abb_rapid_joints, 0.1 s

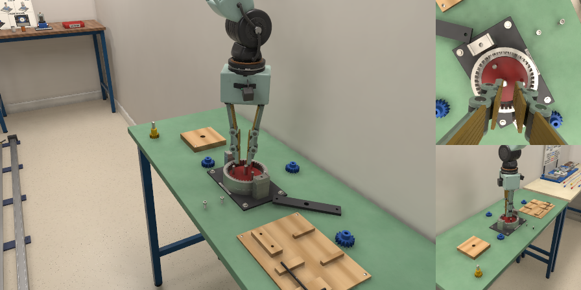R joints 16 44 97 0 38 -61, 814 -219 94, 1 0 -100, -71 70 0, 19. Torso joints 155. Base. Camera 256 -854 575, 52 71 -47, 80 -59 0
MoveAbsJ [15.6,43.9,97.3,0.1,38.4,-60.8], vmax, fine, tool0;
g_MoveTo 19.0;
Set_torso [155.0];
Set_base [0.0,0.0,0.0];

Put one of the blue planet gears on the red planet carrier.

MoveAbsJ [12.5,41.8,99.8,0.1,38.2,-57.7], vmax, fine, tool0;
g_MoveTo 28.0;
